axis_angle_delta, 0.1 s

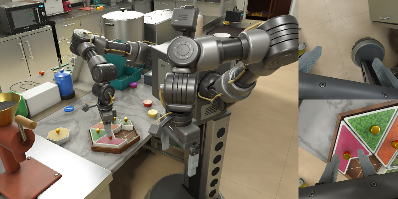R 432 -73 91, 1 0 -100, -18 -98 0, 40. L 420 441 313, 0 0 -100, 0 -100 0, 110. Base. Camera 752 869 789, -44 -76 -48, -86 51 -2

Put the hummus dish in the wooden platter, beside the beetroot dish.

right position: 2.8 -2.9 1.8; rotation: 0.12 0.04 0.99 0.6
left position: 0.0 -0.1 0.0
base: 0.0 0.0 0.0
